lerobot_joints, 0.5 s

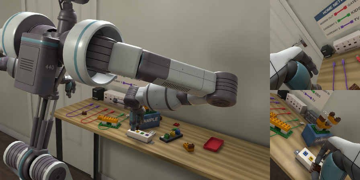R joints 86 51 -111 136 15 -72 90, 463 -99 861, 0 -1 -100, 98 22 0, 14, tips 24 34 134, 26 80 135, 9 56 79. L joints -11 75 -5 134 -1 -67 90, 507 454 925, 30 15 -94, -85 -41 -33, 30, tips 21 -33 153, 30 -83 155, 6 -83 155. Torso joints 529. Base. Camera -745 -894 1547, 79 53 -31, 57 -82 5
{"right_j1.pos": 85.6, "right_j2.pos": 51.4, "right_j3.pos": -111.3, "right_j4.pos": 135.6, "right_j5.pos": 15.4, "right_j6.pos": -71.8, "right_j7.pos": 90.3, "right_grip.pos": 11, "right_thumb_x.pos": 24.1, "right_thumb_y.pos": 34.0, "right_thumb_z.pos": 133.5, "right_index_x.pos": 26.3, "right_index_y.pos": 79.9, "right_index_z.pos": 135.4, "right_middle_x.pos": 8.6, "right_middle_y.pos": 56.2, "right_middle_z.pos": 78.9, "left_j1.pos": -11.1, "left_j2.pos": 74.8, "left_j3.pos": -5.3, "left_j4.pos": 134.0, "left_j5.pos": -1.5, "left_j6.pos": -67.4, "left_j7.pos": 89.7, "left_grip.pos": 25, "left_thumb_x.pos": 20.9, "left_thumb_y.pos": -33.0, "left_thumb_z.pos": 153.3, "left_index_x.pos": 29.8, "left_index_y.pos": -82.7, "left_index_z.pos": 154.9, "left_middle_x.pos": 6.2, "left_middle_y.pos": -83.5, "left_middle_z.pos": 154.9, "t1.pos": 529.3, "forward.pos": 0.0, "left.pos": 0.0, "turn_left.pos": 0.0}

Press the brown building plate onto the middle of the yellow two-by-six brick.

{"right_j1.pos": 84.7, "right_j2.pos": 34.8, "right_j3.pos": -107.9, "right_j4.pos": 127.0, "right_j5.pos": 20.2, "right_j6.pos": -76.7, "right_j7.pos": 91.4, "right_grip.pos": 0, "right_thumb_x.pos": 24.2, "right_thumb_y.pos": 37.1, "right_thumb_z.pos": 132.0, "right_index_x.pos": 27.0, "right_index_y.pos": 74.9, "right_index_z.pos": 133.3, "right_middle_x.pos": 8.6, "right_middle_y.pos": 55.7, "right_middle_z.pos": 79.2, "left_j1.pos": -11.2, "left_j2.pos": 74.8, "left_j3.pos": -5.4, "left_j4.pos": 133.9, "left_j5.pos": -1.5, "left_j6.pos": -67.2, "left_j7.pos": 89.8, "left_grip.pos": 25, "left_thumb_x.pos": 21.2, "left_thumb_y.pos": -33.0, "left_thumb_z.pos": 153.8, "left_index_x.pos": 29.8, "left_index_y.pos": -82.9, "left_index_z.pos": 154.9, "left_middle_x.pos": 6.3, "left_middle_y.pos": -83.6, "left_middle_z.pos": 155.0, "t1.pos": 530.1, "forward.pos": 0.2, "left.pos": 0.1, "turn_left.pos": 0.0}
